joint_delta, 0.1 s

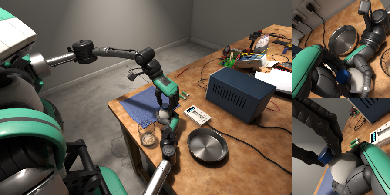R joints 11 45 -22 104 130 -24 0, 510 -109 75, 6 100 -6, 100 -6 1, 11, tips 16 24 122, 21 56 124, 7 45 122, -12 53 120, -28 67 109. L joints 95 10 -84 79 89 -59 -6, 504 -149 133, 0 2 -100, -29 96 1, 22, tips 15 -24 124, 21 -63 125, 4 -60 125, -12 -55 122, -27 -58 109. Torso joints 243. Camera 197 -520 594, 39 66 -64, 82 -56 -9

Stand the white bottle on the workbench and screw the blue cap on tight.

R502499500497501497500489t504539486i498474488m499494497r499498499l500498500 L463431567343639380114485t502478494i499514495m500507497r500500500l500500500
